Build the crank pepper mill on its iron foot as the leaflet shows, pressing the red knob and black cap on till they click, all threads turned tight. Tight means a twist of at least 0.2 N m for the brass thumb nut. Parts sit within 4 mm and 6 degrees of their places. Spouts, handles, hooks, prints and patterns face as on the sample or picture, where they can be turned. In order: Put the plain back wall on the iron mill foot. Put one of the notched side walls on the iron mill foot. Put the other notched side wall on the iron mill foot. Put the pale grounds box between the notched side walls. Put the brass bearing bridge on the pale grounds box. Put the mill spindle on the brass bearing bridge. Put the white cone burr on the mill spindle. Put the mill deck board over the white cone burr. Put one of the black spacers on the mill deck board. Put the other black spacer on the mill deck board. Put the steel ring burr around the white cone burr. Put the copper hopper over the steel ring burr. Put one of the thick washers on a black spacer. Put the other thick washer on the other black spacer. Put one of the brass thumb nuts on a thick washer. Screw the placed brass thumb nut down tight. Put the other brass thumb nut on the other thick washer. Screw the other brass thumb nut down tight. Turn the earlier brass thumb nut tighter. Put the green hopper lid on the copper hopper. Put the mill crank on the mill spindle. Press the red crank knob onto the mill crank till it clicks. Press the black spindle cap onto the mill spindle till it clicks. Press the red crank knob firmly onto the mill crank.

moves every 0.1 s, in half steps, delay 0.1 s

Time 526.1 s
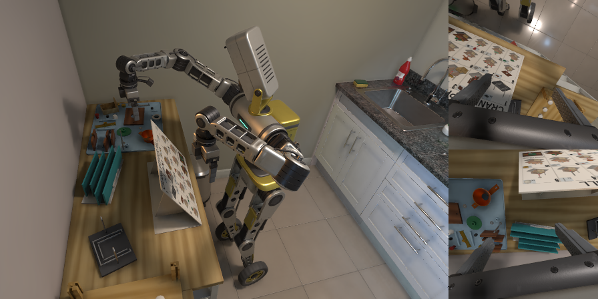C541 R417683510500600500545500411110e462643569 L501679427500600500546500411110e558638390

B500500565
B500500560
B500500554
R499500503 B500500549
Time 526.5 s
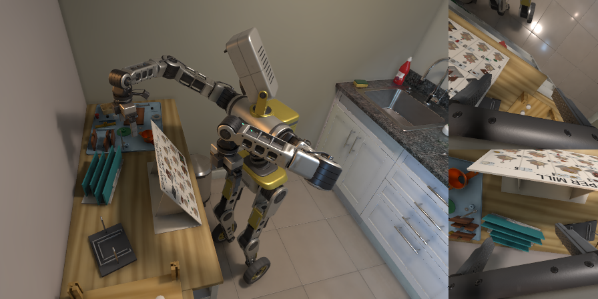C541 R419683483500600500561500421110e452643548 L517679417500600500561500421110e581638392

B500500543
B500500537
L498500500 B500500530
B500500524
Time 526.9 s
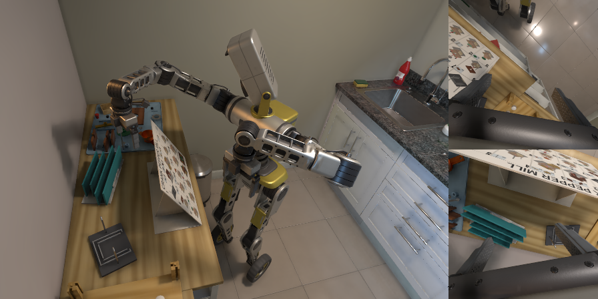C541 R423683466500600500571500429110e447643534 L529679413500600500571500429110e597638395

B500500517
R498500502 L498500502 B500500510
hold
hold
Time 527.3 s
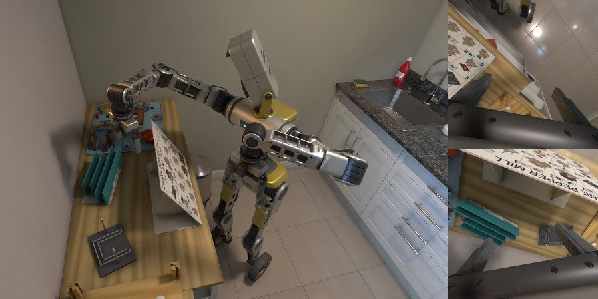C541 R425683460500600500574500432110e446643527 L533679411500600500574500432110e602638397

hold
hold
R495506511500508500500
R487512524500516500500
